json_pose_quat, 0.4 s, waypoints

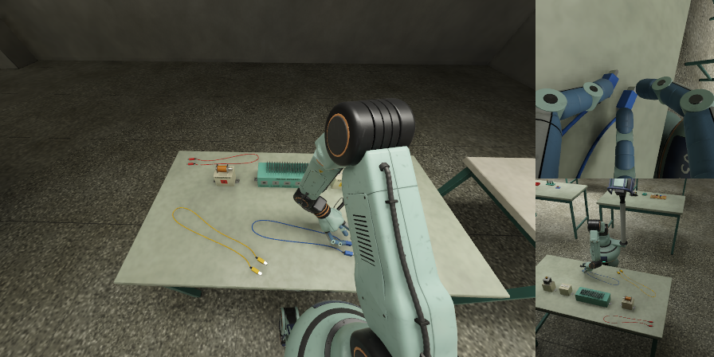R 302 -89 57, -36 -68 -64, -92 12 38, 26, tips 0 -21 147, 18 10 146, -18 10 146. Base. Camera 46 211 735, 62 1 -78, 1 -100 0
{"arm": {"position": [0.302, -0.089, 0.057], "rotation": [0.405, 0.655, -0.627, 0.116], "gripper": 0.026, "thumb": [0.000, -0.021, 0.147], "index": [0.018, 0.010, 0.146], "middle": [-0.018, 0.010, 0.146]}, "base": [0.000, 0.000, 0.000]}

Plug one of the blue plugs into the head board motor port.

{"arm": {"position": [0.298, -0.104, 0.025], "rotation": [0.405, 0.652, -0.630, 0.114], "index": [0.018, 0.010, 0.147], "middle": [-0.018, 0.010, 0.147]}}
